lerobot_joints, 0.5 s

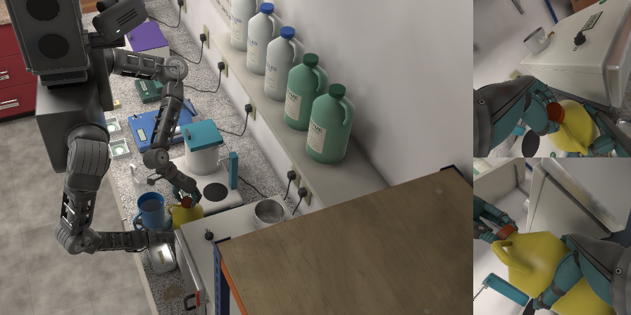R joints -23 8 -32 67 38 55 58, 324 -92 124, 76 64 -5, 64 -76 2, 96, tips 19 -12 122, 23 115 117, 6 115 119, -10 114 117. L joints 72 7 -120 111 -160 73 -75, 326 -95 249, 1 -1 -100, -92 40 -1, 38, tips 10 -21 124, 25 -72 125, 7 -75 126, -10 -42 57. Torso joints 708. Base. Camera 211 -1379 1813, 16 68 -72, 98 -21 2
{"right_j1.pos": -22.8, "right_j2.pos": 8.4, "right_j3.pos": -32.4, "right_j4.pos": 66.9, "right_j5.pos": 37.7, "right_j6.pos": 54.5, "right_j7.pos": 57.6, "right_grip.pos": 100, "right_thumb_x.pos": 18.6, "right_thumb_y.pos": -12.5, "right_thumb_z.pos": 121.9, "right_index_x.pos": 23.1, "right_index_y.pos": 115.2, "right_index_z.pos": 116.7, "right_middle_x.pos": 6.4, "right_middle_y.pos": 114.6, "right_middle_z.pos": 119.1, "right_ring_x.pos": -10.5, "right_ring_y.pos": 114.4, "right_ring_z.pos": 116.8, "left_j1.pos": 72.5, "left_j2.pos": 7.4, "left_j3.pos": -120.5, "left_j4.pos": 111.4, "left_j5.pos": -159.5, "left_j6.pos": 73.3, "left_j7.pos": -75.3, "left_grip.pos": 39, "left_thumb_x.pos": 10.3, "left_thumb_y.pos": -20.8, "left_thumb_z.pos": 123.9, "left_index_x.pos": 25.2, "left_index_y.pos": -72.4, "left_index_z.pos": 125.3, "left_middle_x.pos": 7.0, "left_middle_y.pos": -75.1, "left_middle_z.pos": 125.7, "left_ring_x.pos": -9.7, "left_ring_y.pos": -41.6, "left_ring_z.pos": 56.8, "t1.pos": 707.9, "forward.pos": 0.0, "left.pos": 0.0, "turn_left.pos": 0.0}

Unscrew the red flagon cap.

{"right_j1.pos": -22.9, "right_j2.pos": 8.2, "right_j3.pos": -32.3, "right_j4.pos": 65.9, "right_j5.pos": 38.2, "right_j6.pos": 54.4, "right_j7.pos": 57.8, "right_grip.pos": 100, "right_thumb_x.pos": 11.0, "right_thumb_y.pos": 35.5, "right_thumb_z.pos": 121.9, "right_index_x.pos": 20.1, "right_index_y.pos": 91.7, "right_index_z.pos": 122.3, "right_middle_x.pos": 4.9, "right_middle_y.pos": 100.6, "right_middle_z.pos": 121.1, "right_ring_x.pos": -10.1, "right_ring_y.pos": 108.2, "right_ring_z.pos": 118.9, "left_j1.pos": 57.4, "left_j2.pos": -1.9, "left_j3.pos": -107.8, "left_j4.pos": 97.9, "left_j5.pos": -152.1, "left_j6.pos": 106.8, "left_j7.pos": -47.5, "left_grip.pos": 19, "left_thumb_x.pos": 24.8, "left_thumb_y.pos": -71.3, "left_thumb_z.pos": 98.3, "left_index_x.pos": 20.8, "left_index_y.pos": -46.3, "left_index_z.pos": 116.4, "left_middle_x.pos": 4.8, "left_middle_y.pos": -44.2, "left_middle_z.pos": 112.3, "left_ring_x.pos": -10.2, "left_ring_y.pos": -42.5, "left_ring_z.pos": 56.1, "t1.pos": 707.6, "forward.pos": 0.0, "left.pos": -0.1, "turn_left.pos": 0.0}
